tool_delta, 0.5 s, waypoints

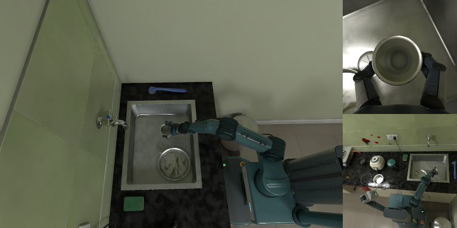R -22 1188 405, -58 79 20, 33 0 94, 63, tips 0 -42 122, 10 36 123, -10 34 123. Camera 1256, 1 92 40, 100 -1 0

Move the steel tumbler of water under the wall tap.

R501500499500500500496t500498500i500491500m500497500
